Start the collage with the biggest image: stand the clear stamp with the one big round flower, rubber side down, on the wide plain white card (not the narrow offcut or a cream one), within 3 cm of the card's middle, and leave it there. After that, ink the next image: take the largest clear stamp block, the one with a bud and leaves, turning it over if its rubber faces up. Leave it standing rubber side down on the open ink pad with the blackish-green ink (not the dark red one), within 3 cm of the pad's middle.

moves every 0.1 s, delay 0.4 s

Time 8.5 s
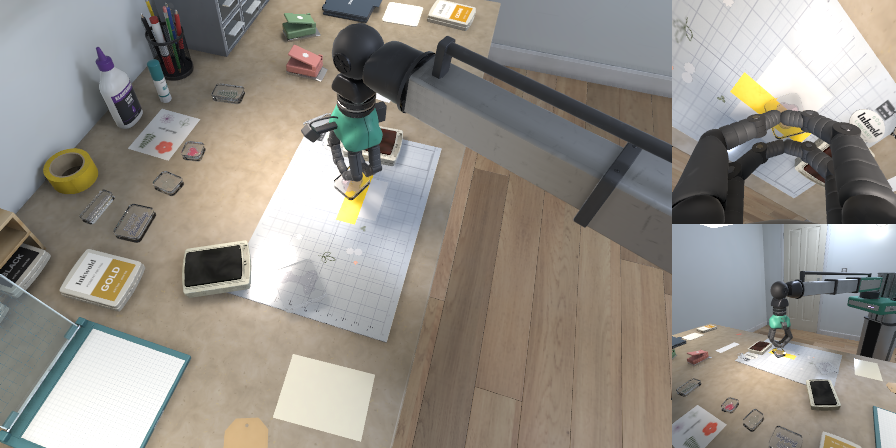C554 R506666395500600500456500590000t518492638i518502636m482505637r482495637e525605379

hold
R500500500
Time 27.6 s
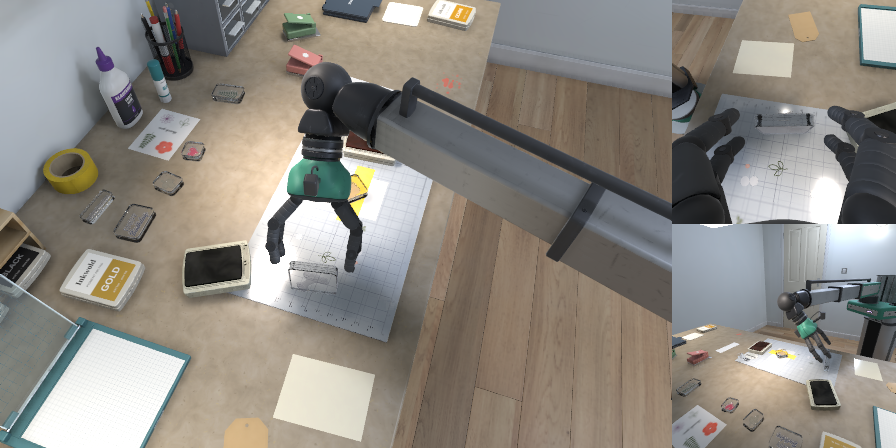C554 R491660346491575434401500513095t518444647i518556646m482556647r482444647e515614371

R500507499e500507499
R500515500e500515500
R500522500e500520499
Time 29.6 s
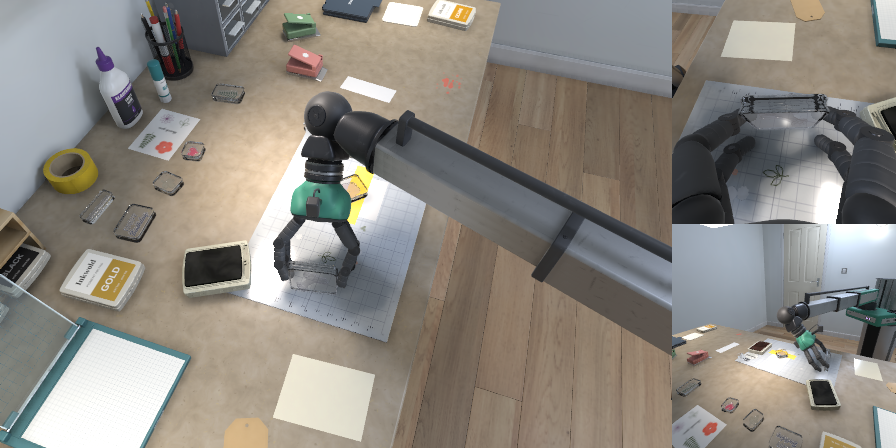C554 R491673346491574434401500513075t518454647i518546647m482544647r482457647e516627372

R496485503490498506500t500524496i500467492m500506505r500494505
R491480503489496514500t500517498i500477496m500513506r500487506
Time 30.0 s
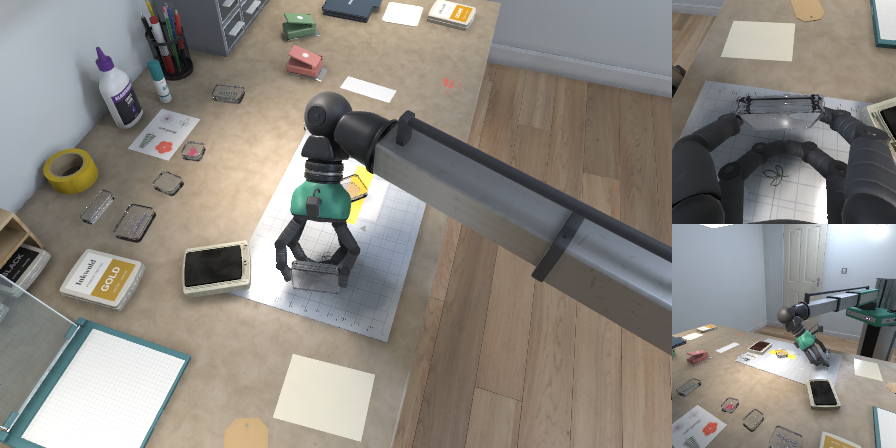C554 R491672346491574433401500513069t518454647i518540646m482506636r482495636e516627372

R484482504497495528500t500509500i500486499m500511503r500489503
R483487504502495528500t500508500i500488499m500508502r500492502
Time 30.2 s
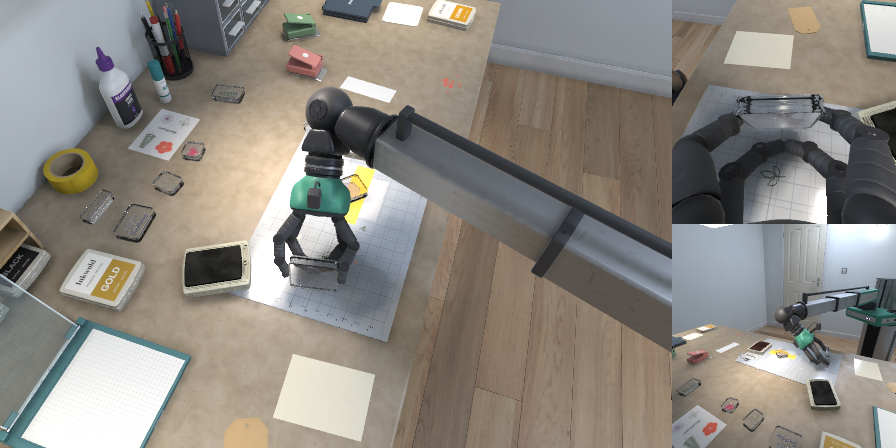C554 R490669347489568428401496512070t518454647i518540647m482507639r482493639e516627375

R483492504507496528500t500507500i500489499m500506501r500494501
R484496504511497526500i500490499m500505500r500495500
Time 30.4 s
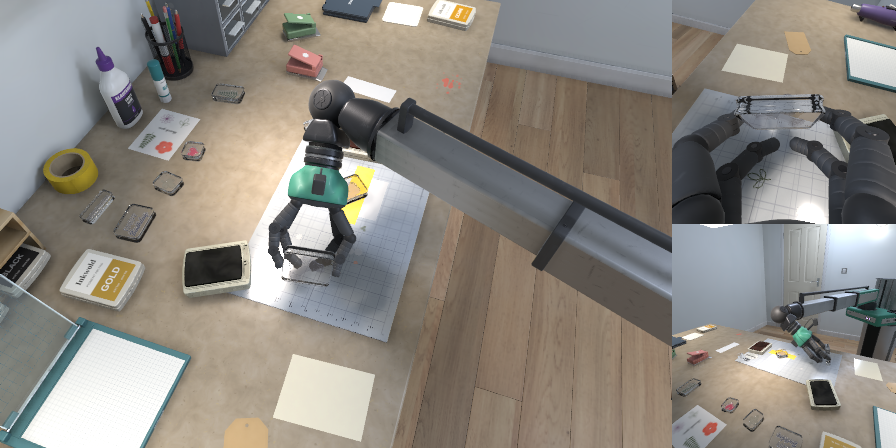C554 R486664347481560423402480508071t518454646i518541647m482517643r482484643e517627379

R485499504513497525500t500507500i500491499m500504500r500496500
R485500504515497524500t500506500i500492499
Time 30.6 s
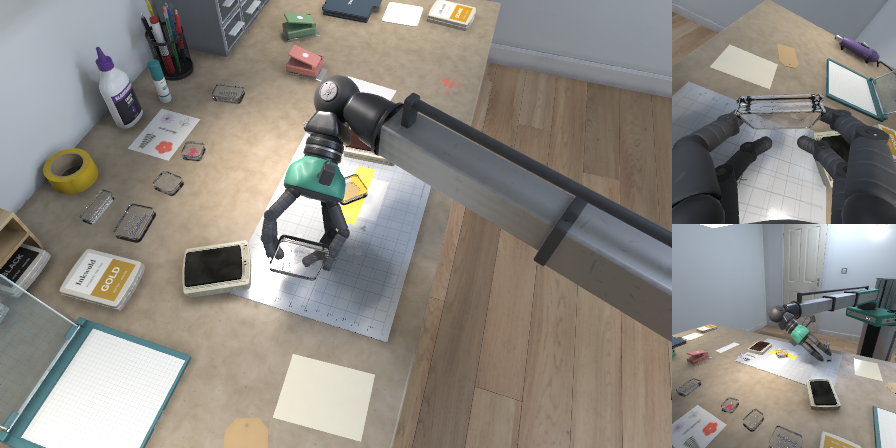C554 R483660348472553420409460505071t518454646i518541647m482524645r482476645e519627381

R486500503516497524500
R487500502518497523500m500502500r500498500
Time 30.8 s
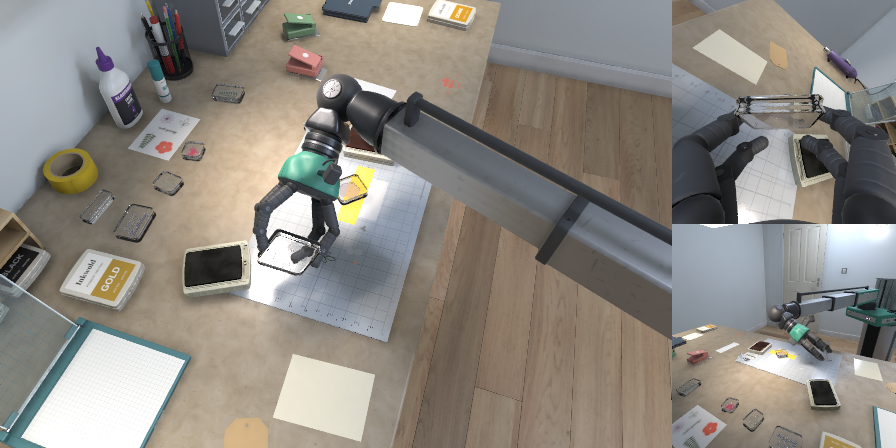C554 R478658349464550422419441500072t518453647i518541647m482528646r482473646e520627381

R486501502519497522500
R486500502519497521500
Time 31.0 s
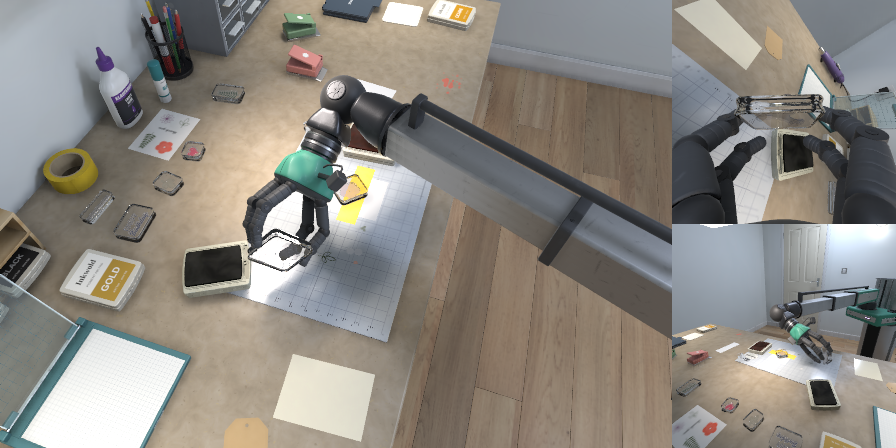C554 R475658350456550426432427491072t518453647i518541647m482531646r482470646e521627379

R487500501520497520500
R488501501522497518500m500499500
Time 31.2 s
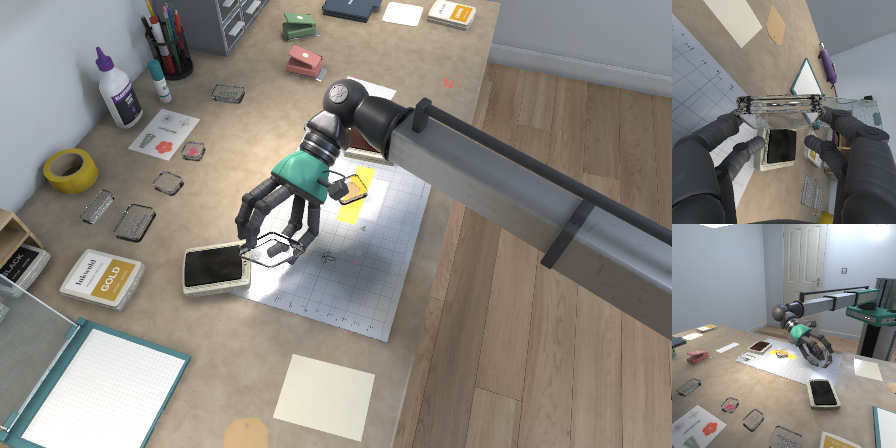C554 R472658351450550430443419483072t518453647i518541647m482532646r482469646e522627377

R488500500523497517500t500507500i500491499m500498500r500502500
R488500500524497516500i500490499
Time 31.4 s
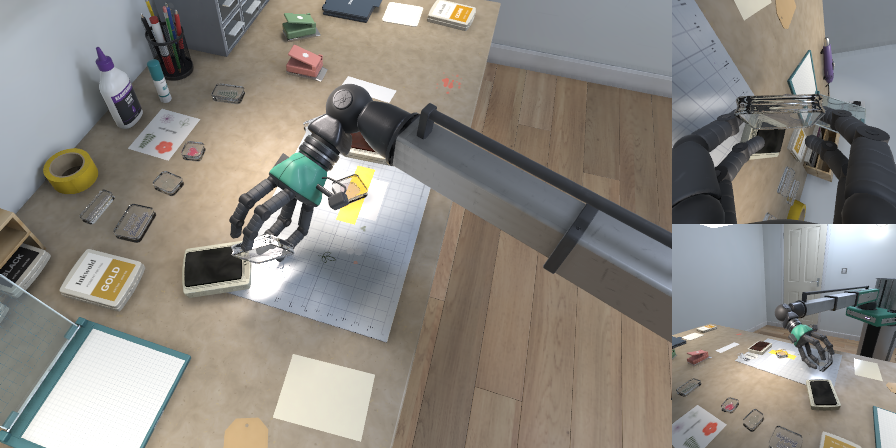C554 R468658352441550437462414466072t518453647i518541647m482533646r482468646e523627374

R489500499525497514500
R488502498526497512500i500491499
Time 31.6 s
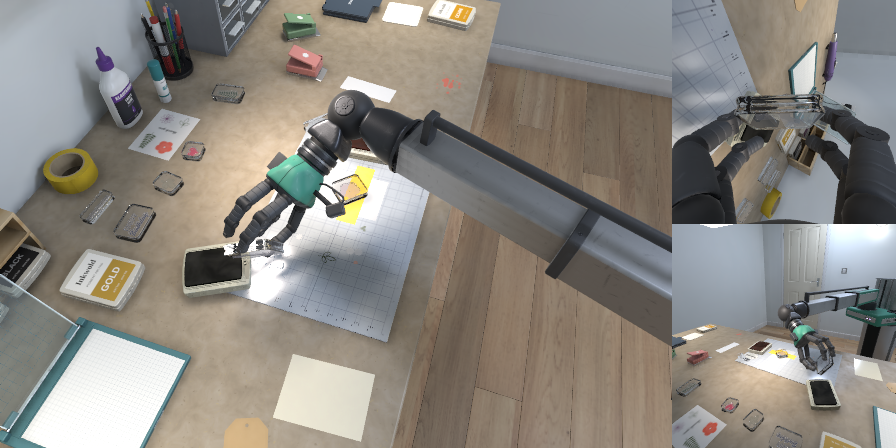C554 R465658352435550443477415452072t518453647i518541647m482533646r482468646e524627371

R487504497526497510500m500501500r500499500
R487507497527496507500t500506500i500492499
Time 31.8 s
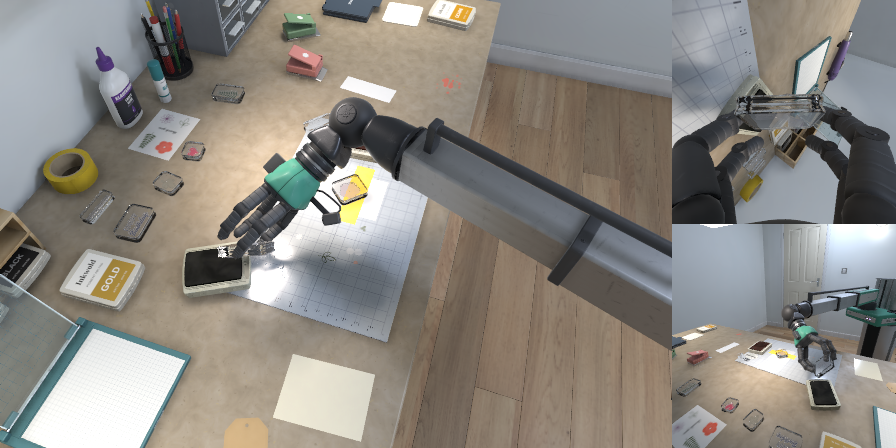C554 R462658352429550450489423438072t518453647i518541647m482533646r482468646e525627367

R488508496526496505500
R493506497516498502500
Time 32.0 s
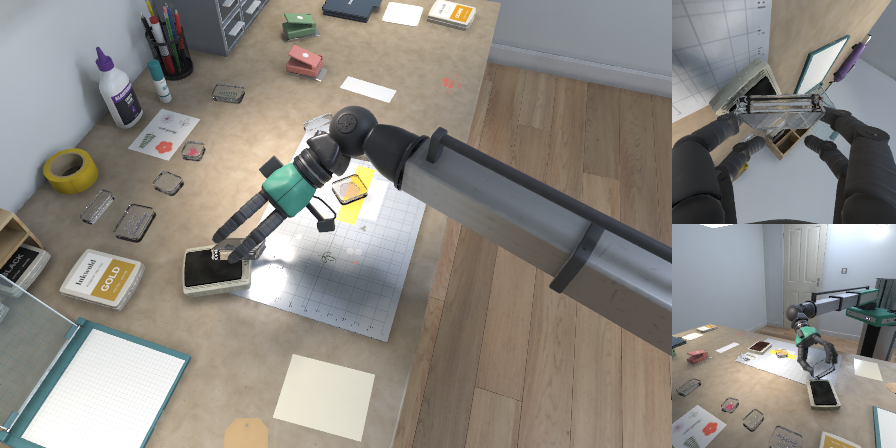C554 R460658353425550456497432427072t518453647i518541647m482532646r482469646e525627363

R498502499i500492500r500499501
Rm500501501
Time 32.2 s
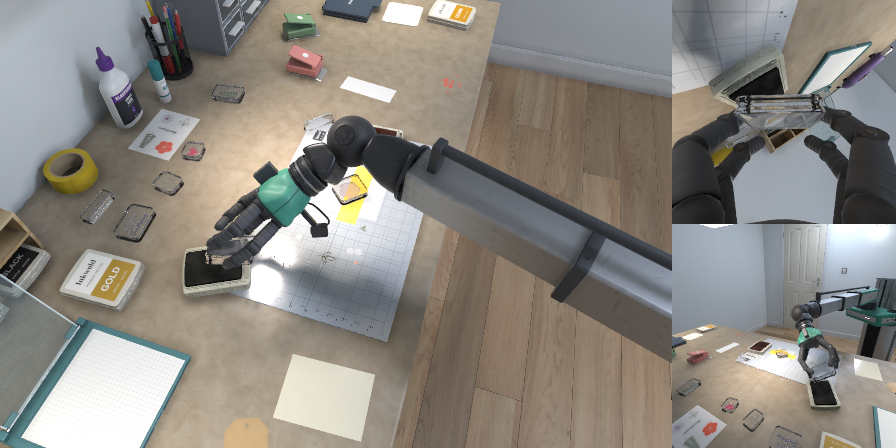C554 R456659352421552467506453412072t518453647i518541647m482532646r482469646e524627358

R500500500500500500500
Rm500501500
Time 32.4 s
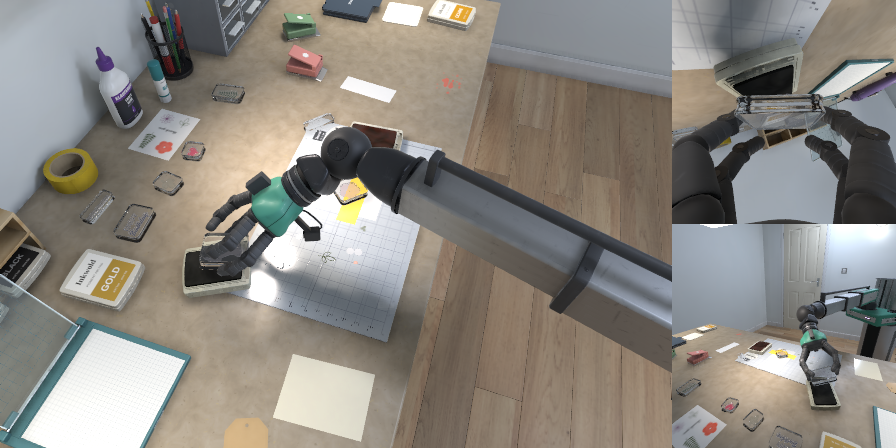C554 R453661352420555475510472405072t518453647i518541647m482532646r482468646e523627352

R499500500
R497504499504499499500
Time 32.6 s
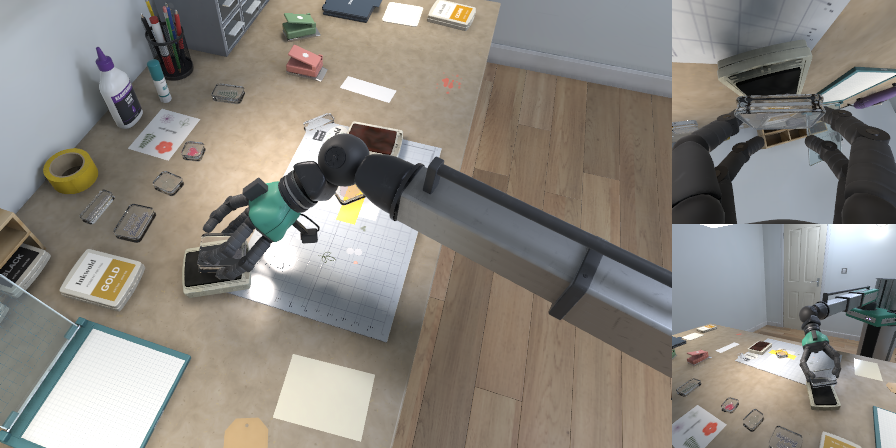C554 R453661351420556478511476403072t518453647i518542647m482532646r482468646e522627351

R494508499509498497500
R492511498512498496500
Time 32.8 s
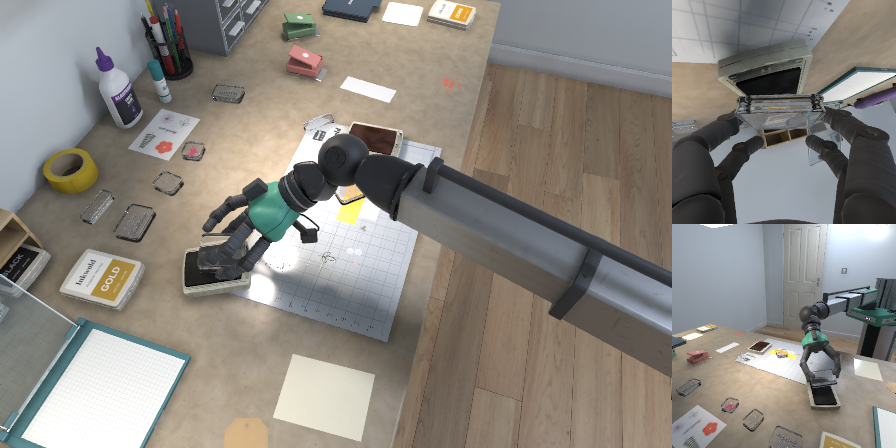C554 R453661351420556478511477403072t518453647i518542647m482533647r482467647e522627351

R492512498513498495500m500499500
R493510498511497495500i500491499
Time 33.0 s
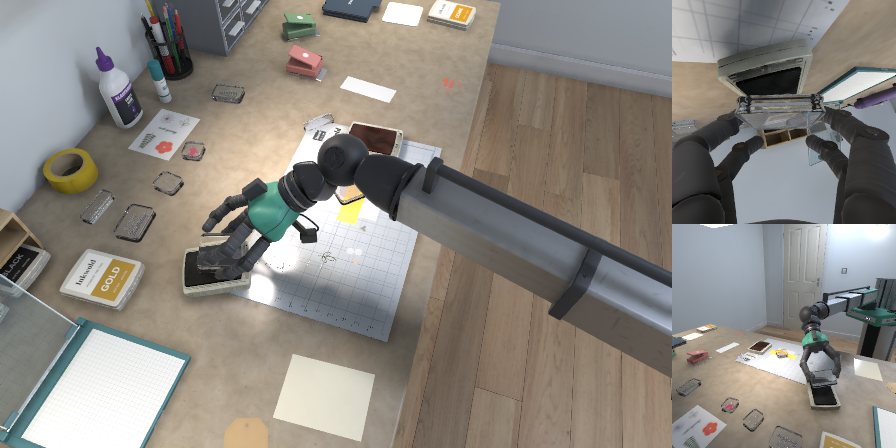C554 R452661351420556478511477403072t518453647i518542647m482533646r482467647e522627351

R494508499508497496500
R497504500505499498500
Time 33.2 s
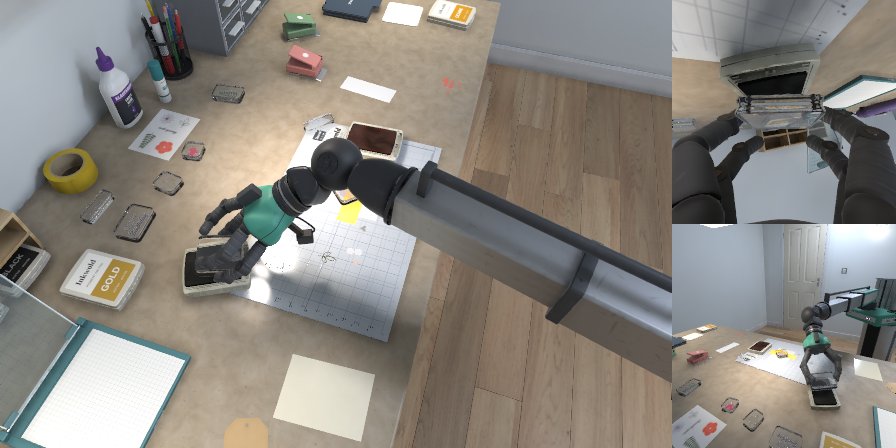C554 R451664351422560481512485402072t518453647i518542647m482533646r482467647e520627349

R499501500502500499500i500492499
hold
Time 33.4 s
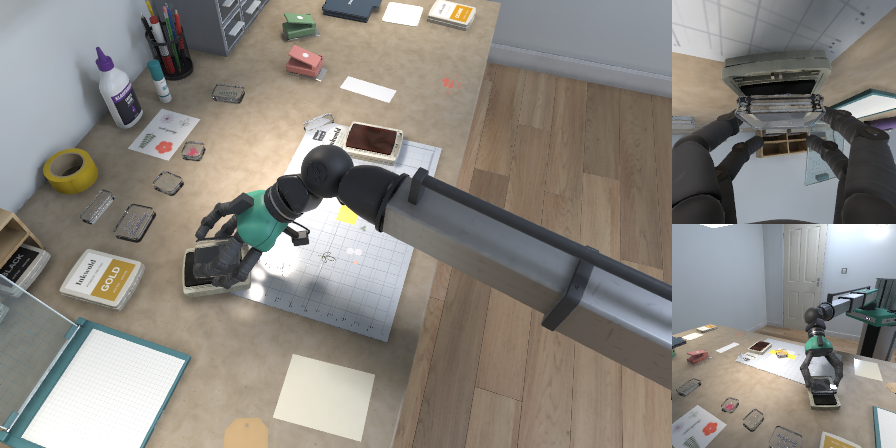C554 R449666351425564486514494401072t518453647i518542647m482533646r482467647e517627346

Rm500501500
Rt500504500i500494500
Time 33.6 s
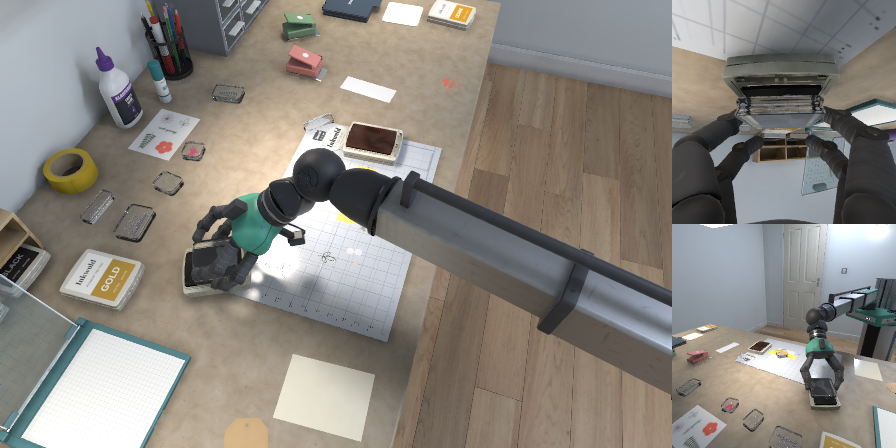C554 R448668351426567488515499401072t518453647i518542647m482533646r482467647e515627345

Rt500501500i500498500m500501500
Rt500499500i500501500r500499500
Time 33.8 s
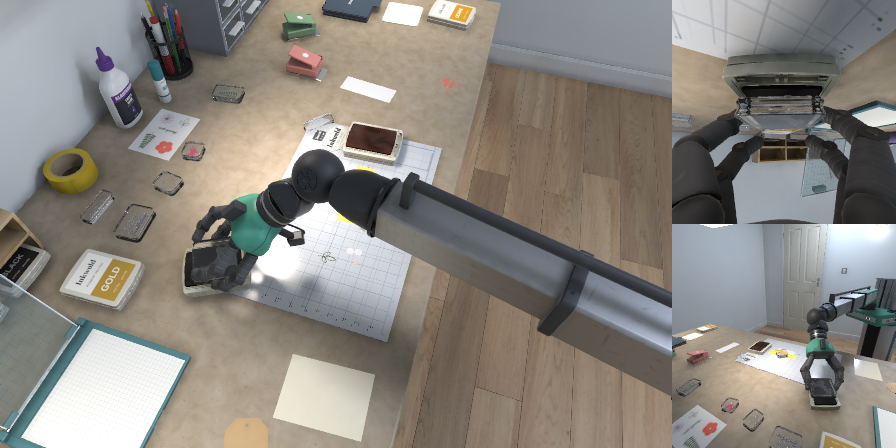C554 R448668351427567488515500401072t518453647i518542647m482533646r482467647e514627344

Rt500498500i500502500m500502500r500497500
R500500500t500497500i500503500m500503500r500496500
Rt500496500i500504500m500505500r500495500
R500499500500500501500t500489500i500511500m500520500r500480500
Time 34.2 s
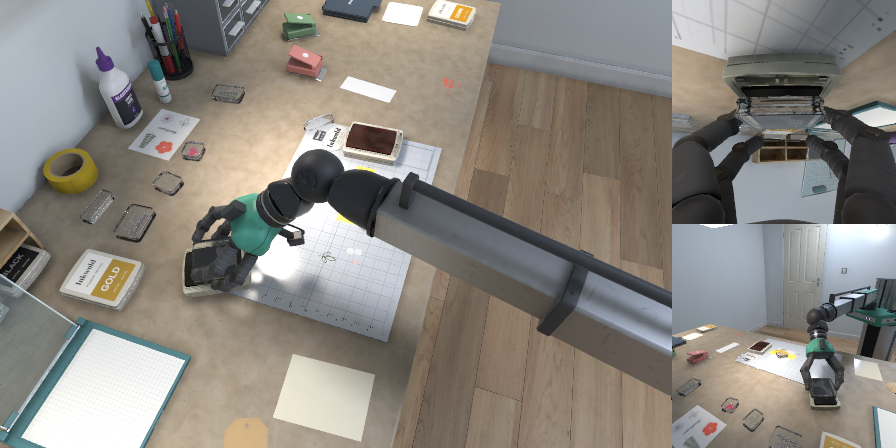C554 R448668351427567488515500401072t518453647i518542647m482533646r482467647e514627345

R504491500499500505500t500484500i500519500m500527500r500473500
R510483501498500511500t500484501i500520500m500527500r500472499
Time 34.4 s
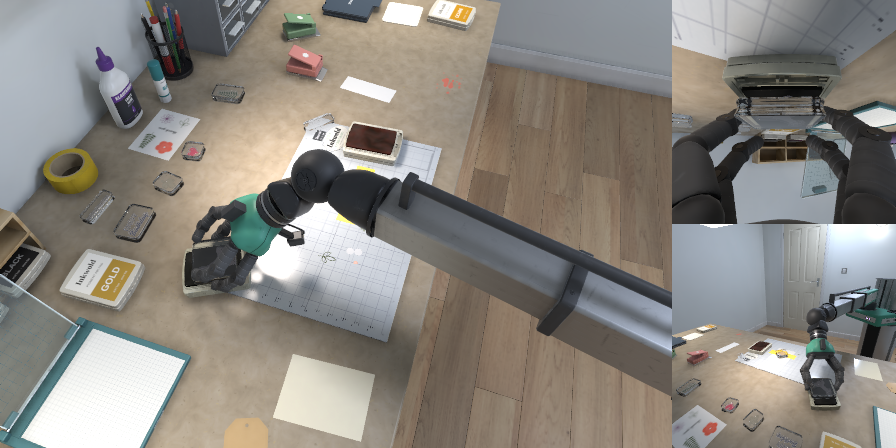C554 R448668351427567488515500401075t518452647i518543647m482534646r482467647e514627345

R523477503498500514500t500489500r500483499
R535474505498500515500t500496499
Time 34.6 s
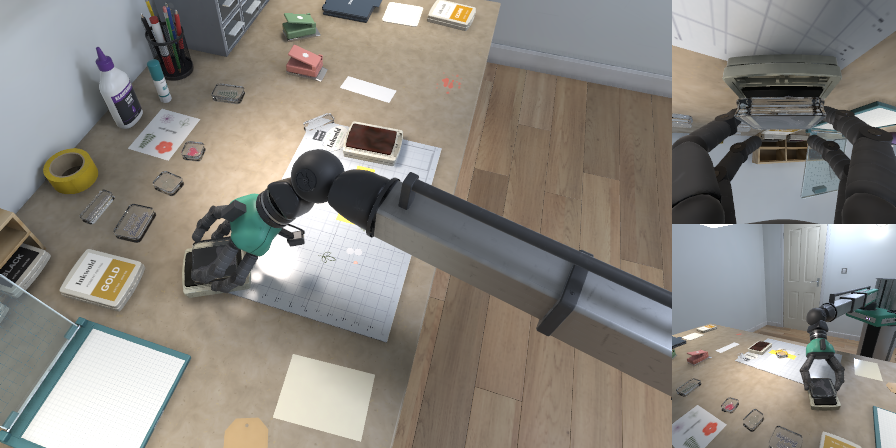C554 R448668351427567489515500401079t518450647i518545647m482536646r482464647e514627345

R541474506498500514500m500503500
R540478506498500512500t500501500
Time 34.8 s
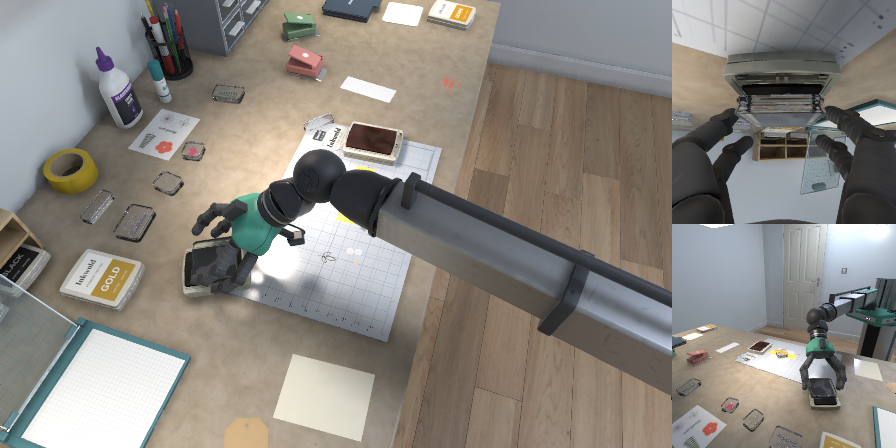C554 R448668351426566488515500401090t518444647i518551647m482546647r482455648e516627345

R531483505499500509500t500501500
R520489503499500506500
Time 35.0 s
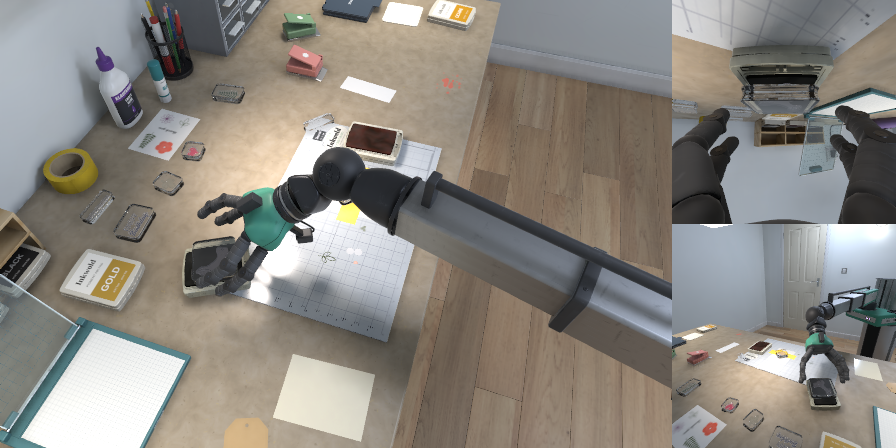C554 R453662351418556487515500401118t518431647i518566647m482565647r482435647e524627345

R509495502
hold
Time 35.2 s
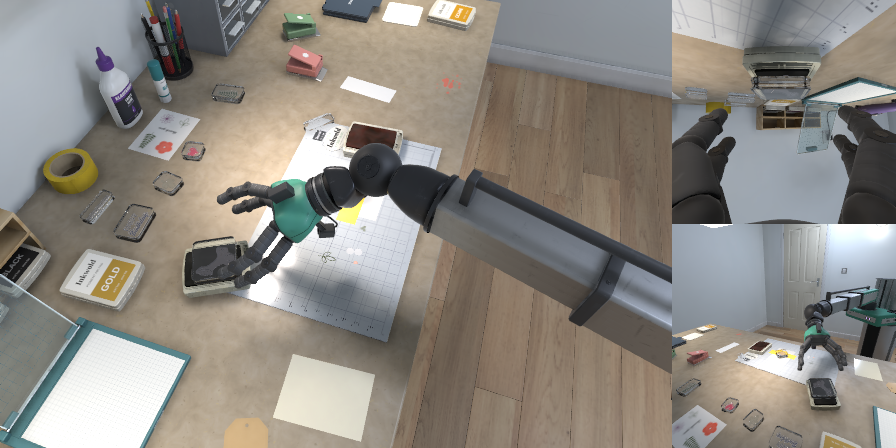C554 R462656353413547486515500401120t518431646i518567647m482567647r482432647e536627346

hold
hold
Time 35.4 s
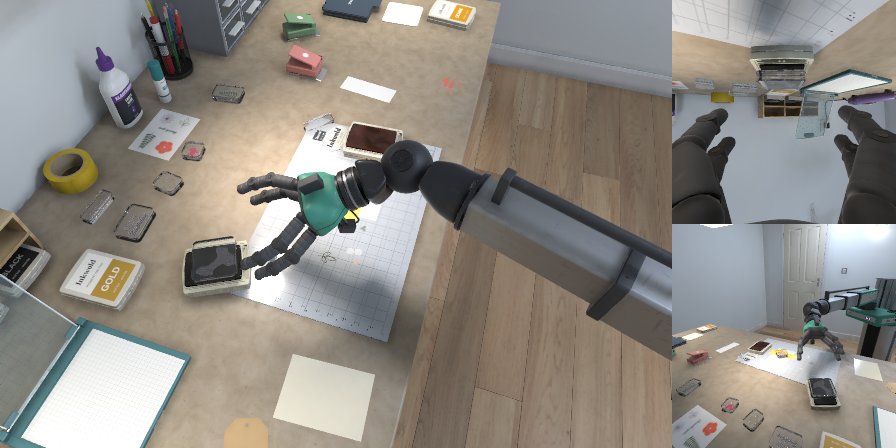C554 R469651354409540486515500401120t518431647i518567647m482568647r482432647e545627347

hold
R500500500
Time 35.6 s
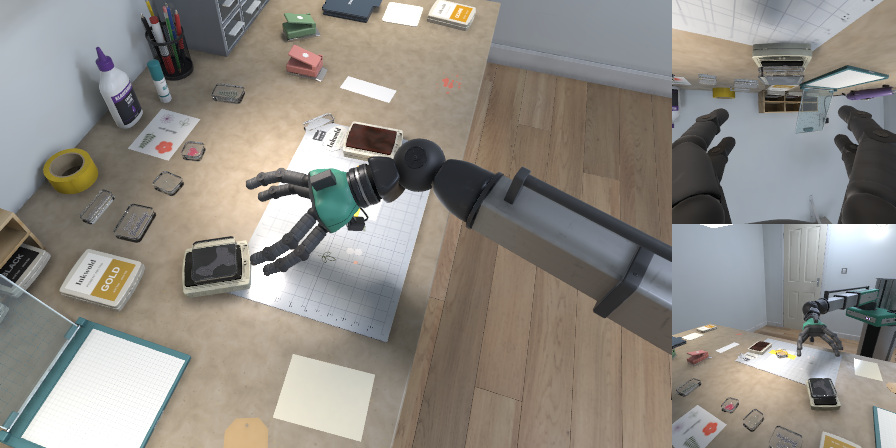C554 R472650354408538486515500401119t518432647i518567647m482568647r482432647e547627347

hold
hold
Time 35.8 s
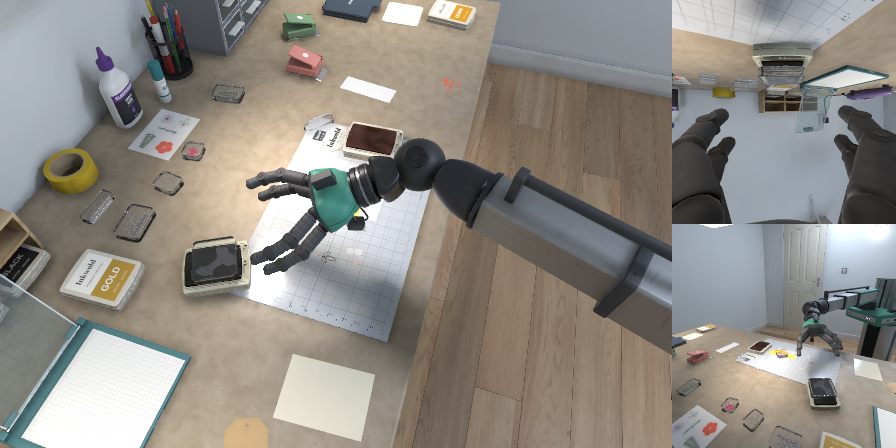C554 R471650354408538486515500401119t518432647i518567647m482568647r482432647e547627348

hold
hold
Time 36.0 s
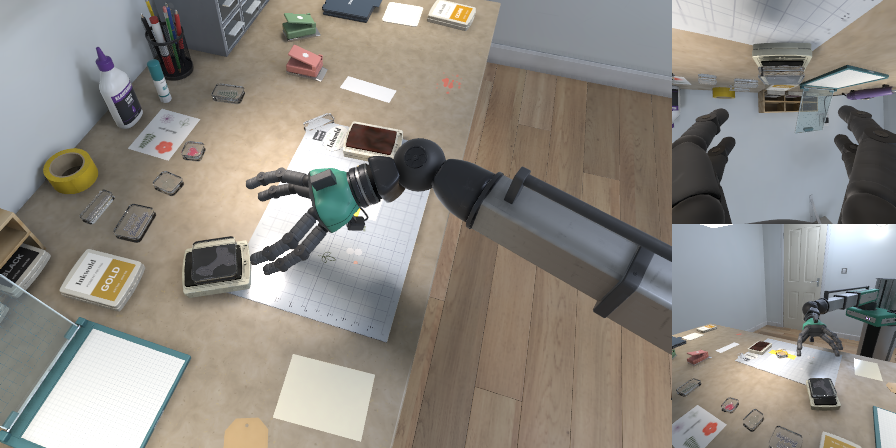C554 R471650354408538486515500401119t518432647i518567647m482568647r482432647e547627348

hold
hold
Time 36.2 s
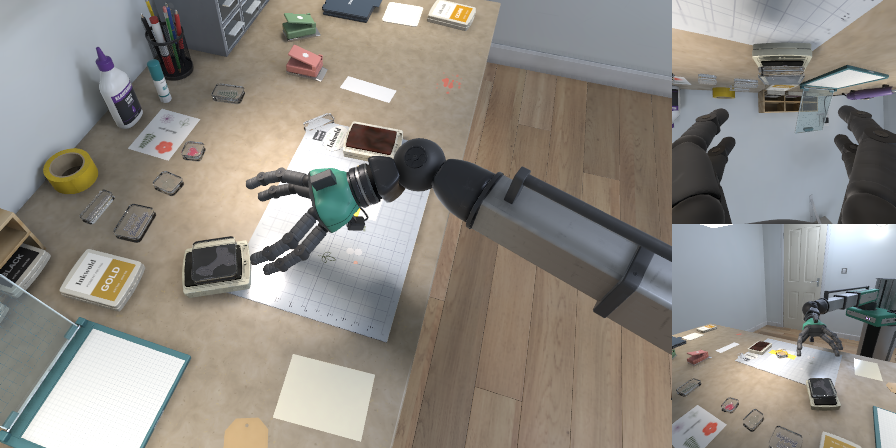C554 R471650354408538486515500401119t518432647i518567647m482568647r482432647e547627348

hold
hold
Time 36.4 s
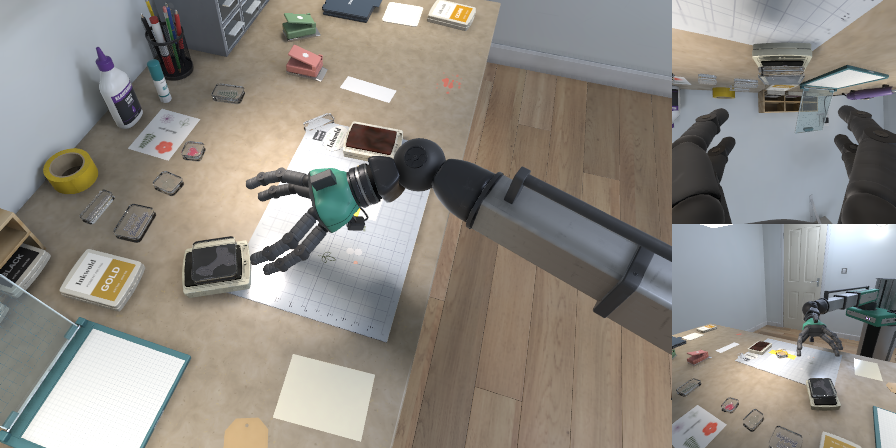C554 R471650354408538486515500401119t518432647i518567647m482568647r482432647e547627348

done
